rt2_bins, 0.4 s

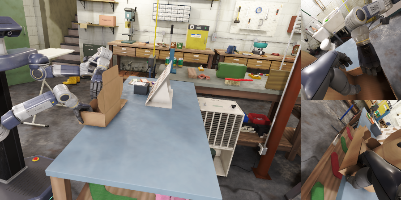R 534 3 24, 18 4 -98, -5 100 4, 5, tips 16 38 123, 21 57 124, 4 58 123, -13 58 121, -27 62 109. L 582 61 171, -3 -5 -100, -25 97 -4, 63, tips 15 -8 125, 21 -86 125, 4 -86 125, -12 -87 122, -27 -89 109. Base. Camera 1120 -826 575, -23 90 -38, 96 27 7

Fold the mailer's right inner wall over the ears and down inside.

0 128 128 128 128 128 128 255 127 128 129 128 128 128 128 127 128 128 128 128 128 128 128 135 120 79 139 123 123 86 128 128 128 128 128 128 128 128 128 128 128 128 128 128 128 128 128 128
